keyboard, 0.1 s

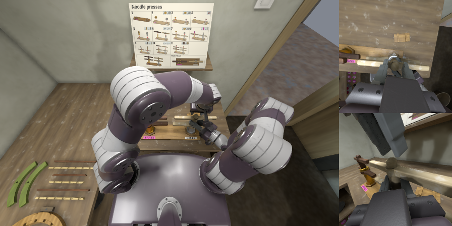R 146 599 336, -70 4 71, 71 1 70, 29. L 145 520 343, 2 95 30, 100 0 -8, 40. Base. Head 0 57. Camera 759, 0 84 55, 100 0 0

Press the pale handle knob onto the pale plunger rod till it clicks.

R> x10 L> f4 s2
